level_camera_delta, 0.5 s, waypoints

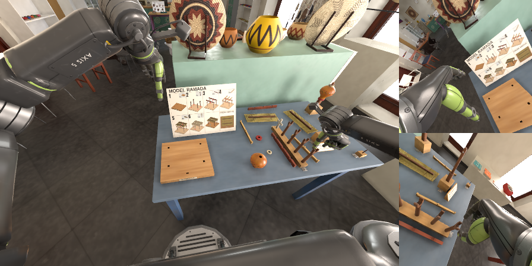R 554 492 367, -1 100 0, 99 1 15, 20, tips 15 23 124, 15 71 125, 6 43 74, -10 40 66, -21 40 59. L -131 231 419, 0 100 0, 14 0 -99, 96, tips 15 12 123, 21 -106 124, 4 -106 125, -13 -107 122, -28 -104 102. Base. Head -8 48. Camera 1422, 0 74 67, 100 0 0

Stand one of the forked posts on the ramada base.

R502531499500500500503t500497501i500502500m500500501r500500500l500499500 L500500500500500500500 B499499500
